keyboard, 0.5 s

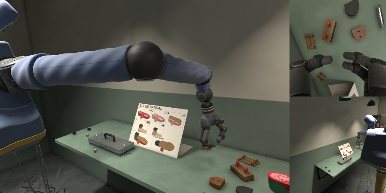R 319 466 965, 19 98 3, -89 19 -42, 26, tips 0 -25 159, 15 23 160, -15 24 160. Base. Camera 620, -2 20 98, 100 8 0

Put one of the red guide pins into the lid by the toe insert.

> d85 f31 s53 k1 e4 j10
